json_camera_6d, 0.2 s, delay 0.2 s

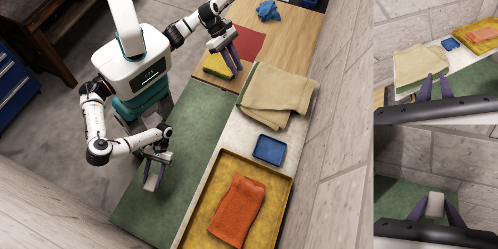R -165 273 1095, -25 95 20, -95 -28 15, 55. L 214 -230 988, 52 75 42, -70 65 -30, 22. Base. Camera 1298, -1 -44 -90
{"right": {"position": [-0.165, 0.273, 1.095], "rotation": [-0.196, 0.150, -0.969, -0.948, -0.283, 0.148], "gripper": 0.055}, "left": {"position": [0.214, -0.230, 0.988], "rotation": [0.500, 0.134, -0.856, -0.696, 0.650, -0.305], "gripper": 0.022}, "base": [0.000, 0.000, 0.000]}

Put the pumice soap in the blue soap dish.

{"right": {"position": [-0.129, 0.232, 1.055], "rotation": [-0.076, 0.172, -0.982, -0.994, -0.092, 0.061], "gripper": 0.051}, "left": {"position": [0.214, -0.230, 0.988], "rotation": [0.500, 0.134, -0.856, -0.697, 0.650, -0.305], "gripper": 0.022}, "base": [0.000, 0.000, 0.000]}
